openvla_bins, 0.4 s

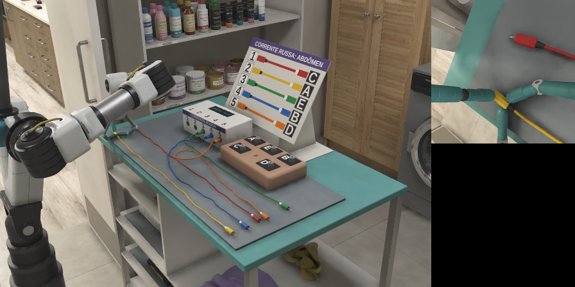R -397 -21 1976, -16 65 74, 44 72 -54, 16, tips 0 -18 167, 11 5 167, -12 6 167. Base. Camera 832, -4 -90 -44

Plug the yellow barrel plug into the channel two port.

128 128 128 128 128 128 1 128 133 126 124 126 125 133 125 125 128 128 128
